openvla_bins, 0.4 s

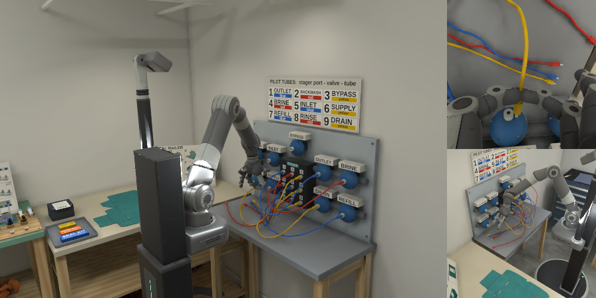R 178 215 1952, 13 91 40, -58 -26 77, 0, tips 0 -12 157, 30 95 176, 0 6 159, -30 95 176. Base. Camera 810, -4 -97 -23

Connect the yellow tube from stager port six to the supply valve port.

141 139 128 128 128 128 0 128 128 128 128 128 128 128 128 128 128 128 128 128 128 128
